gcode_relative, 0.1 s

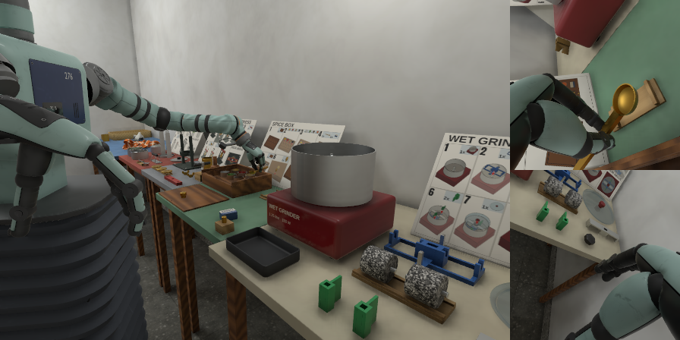R 310 -428 261, 0 0 -100, 100 0 0, 81, tips 13 -10 103, 18 89 104, 3 90 105. L 561 375 102, 17 24 -96, -78 62 2, 0, tips 12 -32 105, 13 -49 106, 5 -37 56. Base. Camera 445 -671 364, 10 97 -24, 99 -10 -2

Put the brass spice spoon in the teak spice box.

T2 G91 G1 X-8.7 Y7.4 Z-0.1 A0.3 B-0.1 C4.0 S0.0
